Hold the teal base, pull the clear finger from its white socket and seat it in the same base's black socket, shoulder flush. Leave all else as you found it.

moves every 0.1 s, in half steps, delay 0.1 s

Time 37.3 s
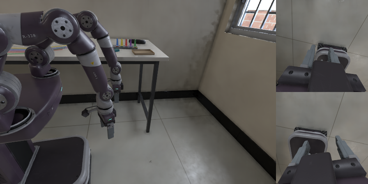C531 R470635371500600500556500417078e446513357 L472634442499600501524501403040e441515435

R500514500e503514501 L500516500e501518502
R499514498e500516500 L498512501e500516500
R497514499e500516500 L497512499e500514500
R497512499e500514500 L499512498e500514500
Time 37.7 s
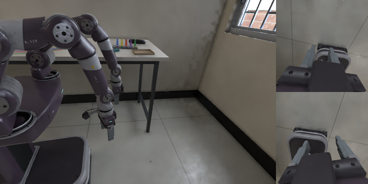C531 R470638371500600500556500417078e446516357 L473638442499600501524501403040e441518435

R500512500e500514500 L500514500e503516501
R500512500e500514500 L498512501e501514502
R500512500e503514501 L498512501e500514500
R498510501e500512500 L499510498e500514500
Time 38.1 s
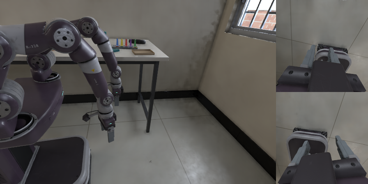C531 R470641371500600500556500417078e445519357 L472641442499600501524501403040e441521435

R497512499e500514500 L499512498e500514500
R499514498e500516500 L499512498e500514500
R500514500e502516499 L500512500e501516502
R500512500e500514500 L500512500e501514502
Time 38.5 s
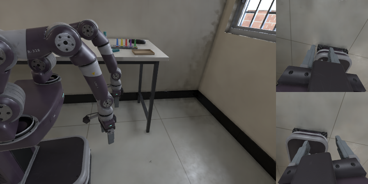C531 R470644371500600500556500417078e446522357 L473644442499600501524501403040e441524435

R498512501e500514500 L498512501e501514502
R500510500e500512500 L498512501e500514500
R500510500e500512500 L500510500e500514500
R499512498e502514499 L499512498e500514500
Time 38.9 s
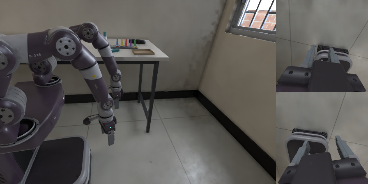C531 R470647372500600500556500417078e445525357 L472647442499600501524501403040e441527435

R497514499e502514499 L499512498e500514500
R497512499e500514500 L498512501e501514502
R500512500e500514500 L498512501e501514502
R500512500e500514500 L499512498e500514500
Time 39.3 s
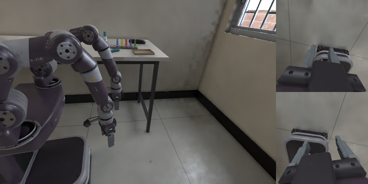C531 R470650371500600500556500417078e445528357 L472649442499600501524501403040e441530435

R500512500e500514500 L499512498e500514500
R500510500e500512500 L500510500e500514500
R498512501e500514500 L498512501e501514502
R497510499e500512500 L498510501e500512500
